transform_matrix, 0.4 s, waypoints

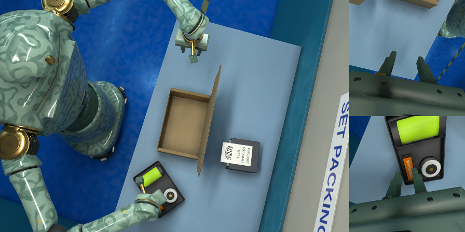R 538 -341 80, 1 -1 -100, 68 74 0, 25. L 563 229 182, 1 0 -100, -100 0 -1, 48. Base. Camera 608 -219 1241, -5 18 -98, 98 21 -1
right matrix: -0.736 0.676 0.005 0.538 0.676 0.736 -0.007 -0.341 -0.008 -0.001 -1.000 0.080; gripper: 0.025
left matrix: 0.004 -1.000 0.008 0.563 -1.000 -0.004 -0.002 0.229 0.002 -0.008 -1.000 0.182; gripper: 0.048
base: 0.000 0.000 0.000

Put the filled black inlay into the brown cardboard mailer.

right matrix: -0.737 0.676 0.003 0.500 0.676 0.737 -0.007 -0.331 -0.007 -0.003 -1.000 0.074; gripper: 0.018
left matrix: 0.007 -1.000 0.006 0.563 -1.000 -0.007 -0.002 0.228 0.003 -0.006 -1.000 0.182
base: 0.000 0.000 0.001
